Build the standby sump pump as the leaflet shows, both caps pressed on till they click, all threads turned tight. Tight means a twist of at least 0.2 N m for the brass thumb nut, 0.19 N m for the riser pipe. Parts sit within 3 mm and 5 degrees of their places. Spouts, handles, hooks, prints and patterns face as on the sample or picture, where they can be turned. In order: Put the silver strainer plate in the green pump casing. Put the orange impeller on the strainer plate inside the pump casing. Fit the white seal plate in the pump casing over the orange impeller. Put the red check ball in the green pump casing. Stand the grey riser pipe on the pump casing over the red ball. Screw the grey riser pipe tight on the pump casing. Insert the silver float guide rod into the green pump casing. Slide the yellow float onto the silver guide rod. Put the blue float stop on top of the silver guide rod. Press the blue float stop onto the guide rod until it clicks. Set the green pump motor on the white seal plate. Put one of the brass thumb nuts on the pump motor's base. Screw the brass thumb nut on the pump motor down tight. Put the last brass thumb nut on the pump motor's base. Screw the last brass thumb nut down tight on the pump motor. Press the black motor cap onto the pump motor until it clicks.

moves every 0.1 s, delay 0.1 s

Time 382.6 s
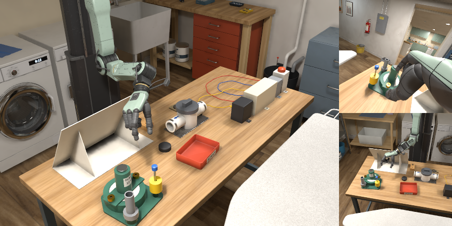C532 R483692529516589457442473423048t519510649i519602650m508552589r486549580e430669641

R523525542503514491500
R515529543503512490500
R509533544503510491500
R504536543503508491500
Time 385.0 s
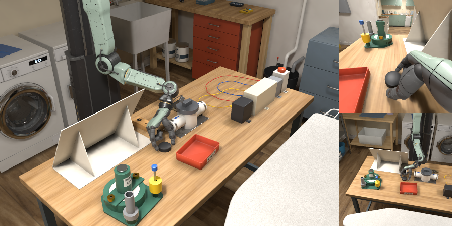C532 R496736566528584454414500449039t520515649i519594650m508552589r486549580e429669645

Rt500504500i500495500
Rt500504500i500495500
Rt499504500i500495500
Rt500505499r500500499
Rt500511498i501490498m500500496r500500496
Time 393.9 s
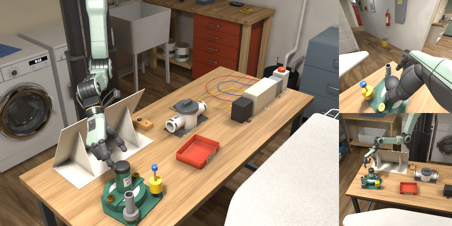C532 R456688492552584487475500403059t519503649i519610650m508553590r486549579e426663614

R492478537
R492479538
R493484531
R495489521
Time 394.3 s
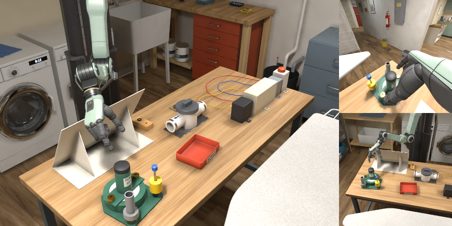C532 R453679508552584486475500403067t519497649i519614650m508553590r486549579e425667625

R498495511
hold
hold
hold
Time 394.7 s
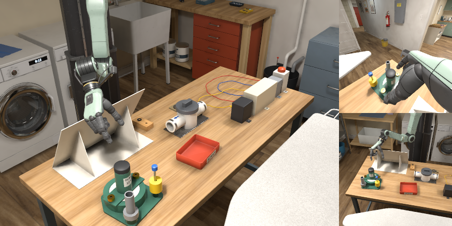C532 R453678510553584487475500403067t519497649i519614650m508553590r486549579e425667627

hold
hold
hold
hold
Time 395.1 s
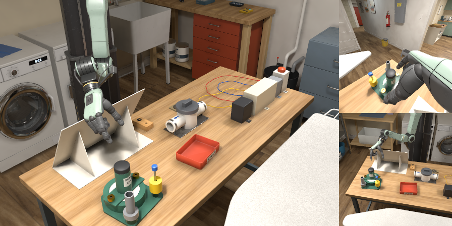C532 R453678510553584487476500403067t519497649i519614650m508553590r486549579e425667627

hold
hold
hold
hold
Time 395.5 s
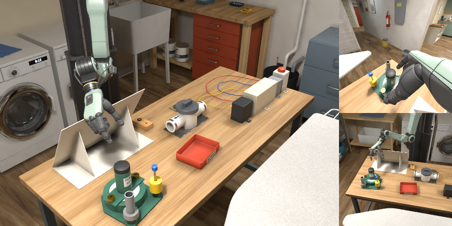C532 R453678510553584487476500403067t519497649i519614650m508553590r486549579e425667627

done
